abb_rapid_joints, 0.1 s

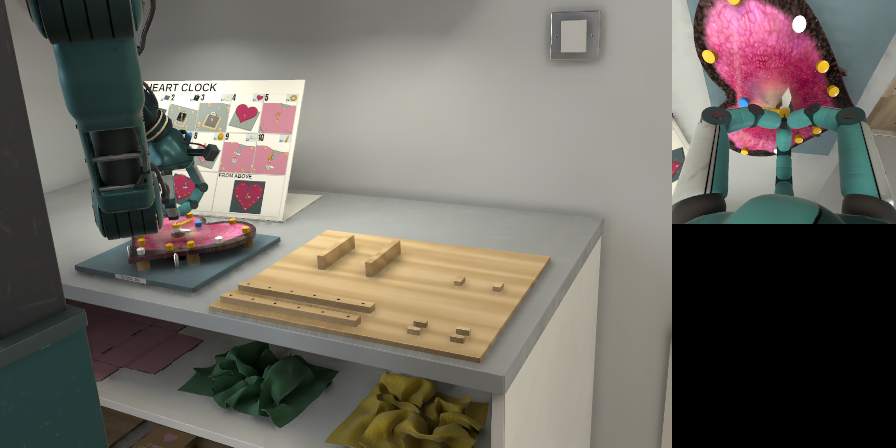R joints -50 29 97 -38 -104 -130, 424 305 935, 0 -1 -100, -95 30 0, 10, tips 0 -13 136, 11 7 136, -11 7 136. Torso joints 690. Base. Camera -411 -641 1314, 77 55 -32, 56 -82 -7
MoveAbsJ [-49.9,28.7,96.8,-38.0,-104.1,-129.7], vmax, fine, tool0;
g_MoveTo 9.5;
Set_thumb [0.0,-12.9,136.1];
Set_index [11.4,6.6,136.0];
Set_middle [-11.4,6.6,135.9];
Set_torso [690.2];
Set_base [0.0,0.0,0.0];

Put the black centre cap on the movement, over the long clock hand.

MoveAbsJ [-49.9,28.1,96.2,-37.5,-102.9,-128.9], vmax, fine, tool0;
g_MoveTo 7.1;
Set_thumb [0.0,-12.3,135.7];
Set_index [10.5,5.6,135.6];
Set_middle [-10.4,5.6,135.4];
Set_base [0.1,0.0,0.0];
